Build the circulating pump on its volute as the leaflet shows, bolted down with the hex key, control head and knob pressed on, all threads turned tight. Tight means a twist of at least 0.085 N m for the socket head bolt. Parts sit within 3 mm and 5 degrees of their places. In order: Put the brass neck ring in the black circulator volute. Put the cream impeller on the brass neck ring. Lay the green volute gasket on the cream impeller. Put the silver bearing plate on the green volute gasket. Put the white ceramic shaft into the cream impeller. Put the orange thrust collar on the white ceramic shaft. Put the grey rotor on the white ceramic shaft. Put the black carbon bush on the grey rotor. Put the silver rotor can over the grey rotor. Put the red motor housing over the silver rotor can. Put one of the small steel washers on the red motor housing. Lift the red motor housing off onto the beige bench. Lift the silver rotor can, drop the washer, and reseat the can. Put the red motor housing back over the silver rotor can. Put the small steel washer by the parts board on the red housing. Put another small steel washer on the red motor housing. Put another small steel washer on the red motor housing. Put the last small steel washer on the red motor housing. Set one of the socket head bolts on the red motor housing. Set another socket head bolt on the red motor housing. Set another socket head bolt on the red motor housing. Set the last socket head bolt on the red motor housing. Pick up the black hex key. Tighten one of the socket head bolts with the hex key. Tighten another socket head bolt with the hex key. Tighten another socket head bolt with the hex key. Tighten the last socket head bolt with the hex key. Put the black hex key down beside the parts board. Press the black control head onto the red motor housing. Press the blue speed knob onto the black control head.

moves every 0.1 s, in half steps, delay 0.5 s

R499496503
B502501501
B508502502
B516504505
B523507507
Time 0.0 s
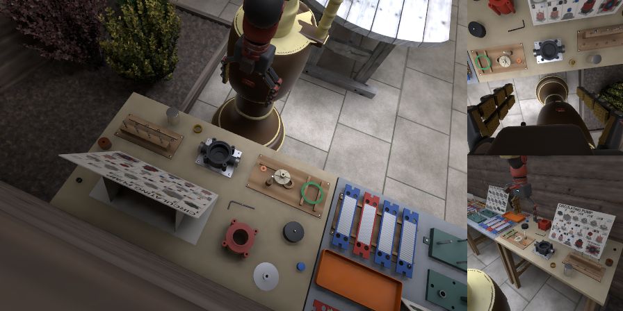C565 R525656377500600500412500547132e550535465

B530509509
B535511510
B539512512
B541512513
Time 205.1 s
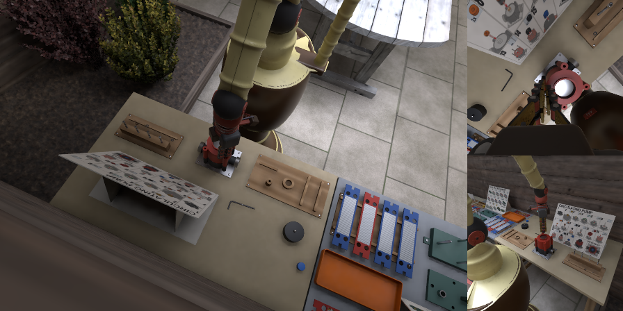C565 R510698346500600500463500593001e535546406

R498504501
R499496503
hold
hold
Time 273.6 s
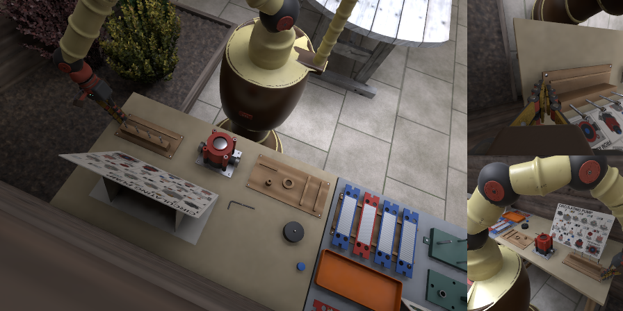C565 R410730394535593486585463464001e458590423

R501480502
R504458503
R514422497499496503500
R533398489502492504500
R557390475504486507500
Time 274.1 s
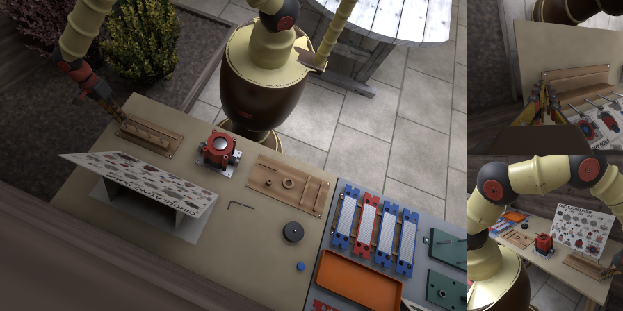C565 R410728394534593486586463464001e459589423

R582400463504480507500
R601420456505474509500
R610438451504470512500
R619456446502468512500
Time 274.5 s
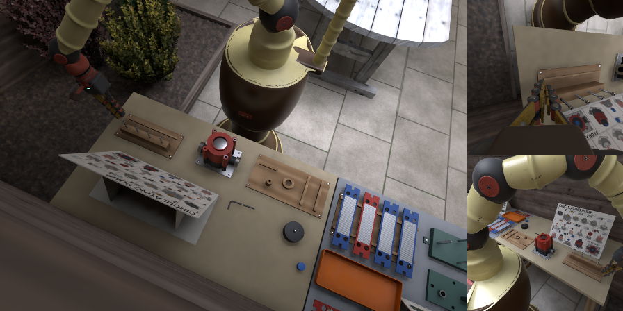C565 R411718394533593486587464465001e462583423

R622466445502468512500
R625478445502468512500
R625486445500468513500
R625494445498468513500
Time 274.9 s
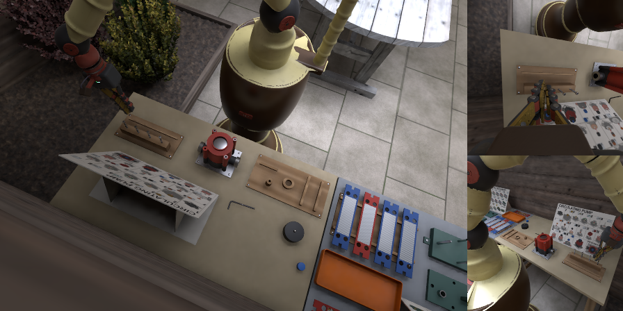C565 R428699386527596494593472478001e479564420

R624498444496468514500
R624504444496468514500
R620506446496468514500
R606508453496472509500
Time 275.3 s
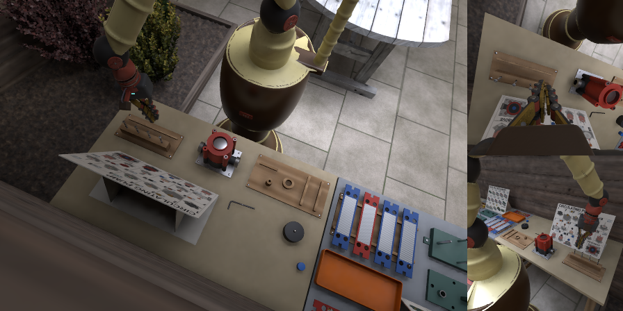C565 R453694375518598501598482500001e500551415

R588508461495478507500
R560508473496484505500
R536504483496490502500
R515502494
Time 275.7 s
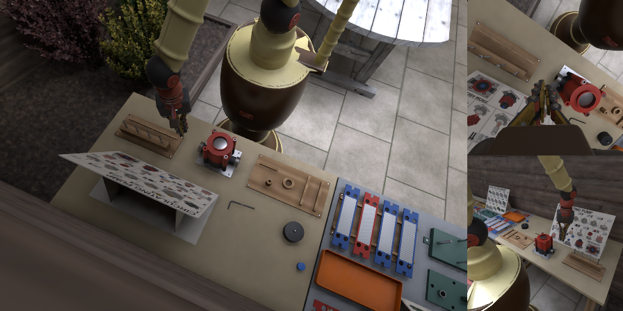C565 R478694363506600502597494523001e518545412

hold
hold
hold
hold
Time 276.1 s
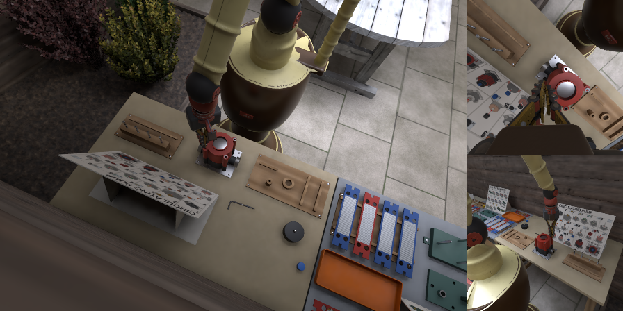C565 R495696356500600501593500537001e528544410

hold
hold
R498496501
hold
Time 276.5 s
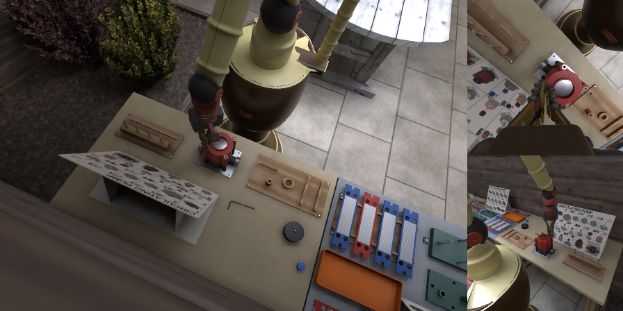C565 R496697355500600500592500538001e529544410

hold
R499498503
hold
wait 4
R501500502
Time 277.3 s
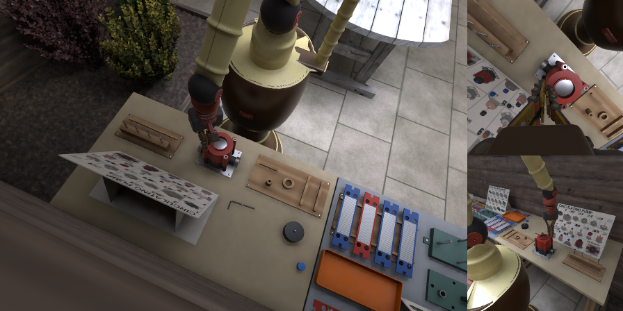C565 R495697355500600500592500538001e529544410

R501502502
R501506502
R500506500
R500508500
R499506503
R499508503
R499506503
R499498503
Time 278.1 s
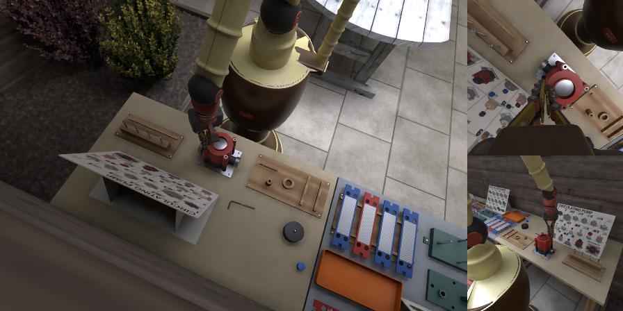C565 R496698355500600500592500538001e528544409

hold
R501498502
hold
hold
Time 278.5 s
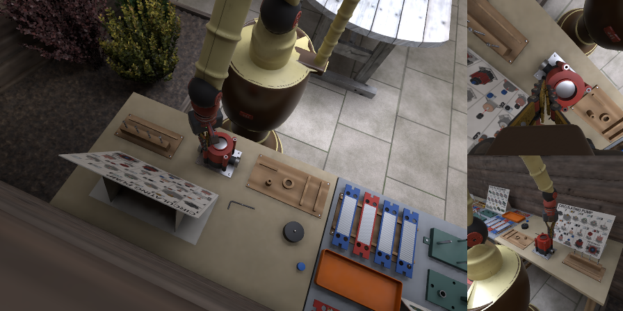C565 R496700355500600500592500538001e527545408

hold
hold
R499500503
R499502503
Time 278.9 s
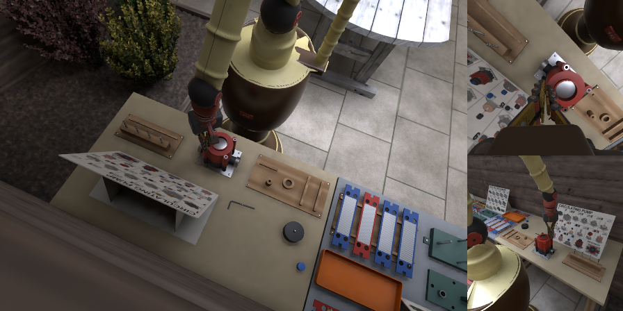C565 R495700355500600500592500538001e527545408

R501506502
R501498502
hold
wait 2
R499498503
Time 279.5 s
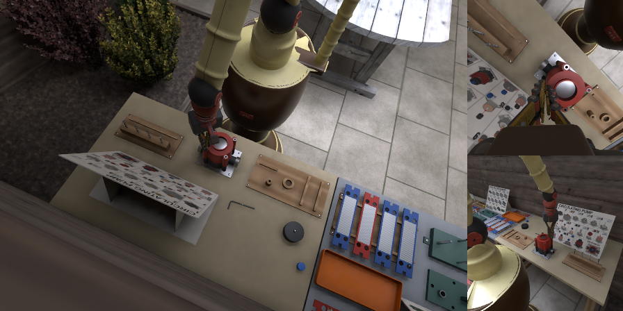C565 R495700355500600500592500538001e527545408

hold
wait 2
R499496503500500500510
R499496503500500500505
hold
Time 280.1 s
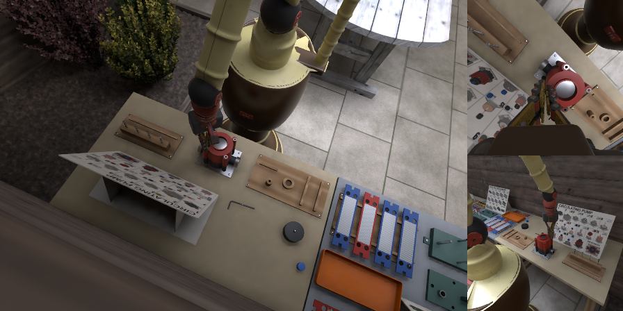C565 R496700355500600500592500538001e528545408

R501498502
hold
hold
hold
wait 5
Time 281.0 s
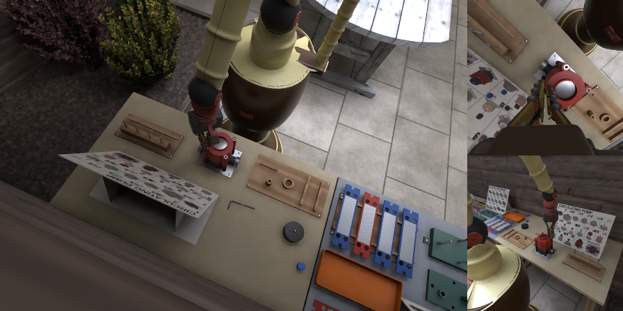C565 R496700355500600500592500538006e528545408

R498496501
R496494500
R491494500
R490496498
R491496500
R494490501
R498486501498500501515
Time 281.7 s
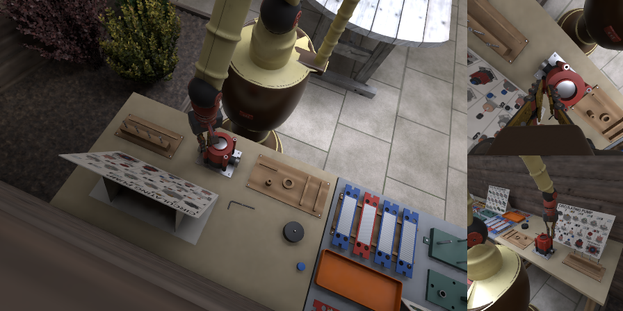C565 R495700354500600500592500538011e527545408

R503484501
R505486504
hold
hold
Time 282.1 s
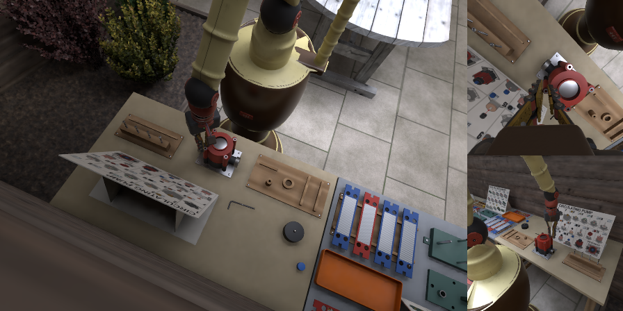C565 R493699354500600500592500538011e527546407

hold
hold
hold
hold
